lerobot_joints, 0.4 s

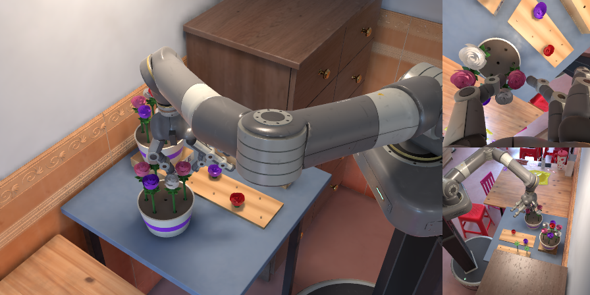R joints -29 81 -81 104 49 97 85, 535 -205 987, -9 1 -100, -99 12 9, 42, tips 0 -33 176, 30 116 164, 0 32 178, -30 120 161. Torso joints 890. Base. Camera 574 713 1827, -11 -75 -65, -99 15 0
{"j1.pos": -29.2, "j2.pos": 80.6, "j3.pos": -80.9, "j4.pos": 104.3, "j5.pos": 48.6, "j6.pos": 97.1, "j7.pos": 84.6, "grip.pos": 27, "thumb_x.pos": 0.0, "thumb_y.pos": -33.4, "thumb_z.pos": 175.8, "index_x.pos": 30.3, "index_y.pos": 116.4, "index_z.pos": 164.2, "middle_x.pos": 0.0, "middle_y.pos": 31.6, "middle_z.pos": 178.3, "ring_x.pos": -30.3, "ring_y.pos": 120.2, "ring_z.pos": 161.1, "t1.pos": 890.3, "forward.pos": 0.0, "left.pos": 0.0, "turn_left.pos": 0.0}

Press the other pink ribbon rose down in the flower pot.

{"j1.pos": -29.2, "j2.pos": 80.6, "j3.pos": -80.9, "j4.pos": 104.3, "j5.pos": 48.6, "j6.pos": 97.1, "j7.pos": 84.6, "grip.pos": 33, "thumb_x.pos": 0.0, "thumb_y.pos": -38.1, "thumb_z.pos": 175.8, "index_x.pos": 30.3, "index_y.pos": 124.6, "index_z.pos": 157.3, "middle_x.pos": 0.0, "middle_y.pos": 35.9, "middle_z.pos": 178.3, "ring_x.pos": -30.3, "ring_y.pos": 124.2, "ring_z.pos": 158.1, "t1.pos": 890.3, "forward.pos": 0.0, "left.pos": 0.0, "turn_left.pos": 0.0}
